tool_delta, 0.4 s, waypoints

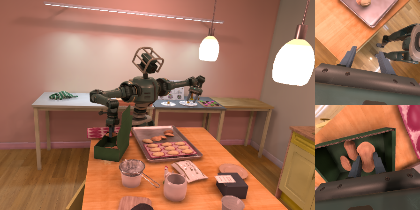R -248 634 1427, 0 100 0, 13 0 99, 29. L 332 501 1970, -38 84 -40, -72 0 69, 58. Base. Camera 730, 2 28 96, 100 -8 0

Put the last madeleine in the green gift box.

R501508562500500500499 L500500500 B500500500
